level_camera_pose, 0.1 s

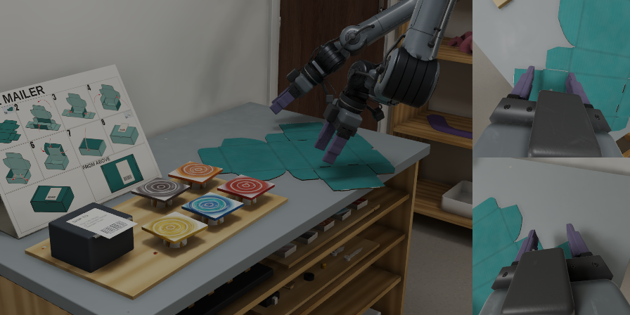R 123 635 2057, -72 69 5, 13 7 99, 60. L 222 637 1686, -42 91 2, -17 -9 98, 65. Base. Camera 1548, 0 36 93, 100 -1 0
R531659764428569505513507599060 L556659672458591502483491598065 B500500500

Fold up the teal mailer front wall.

R531663764428569505514507599020 L556663672458591502484490598025
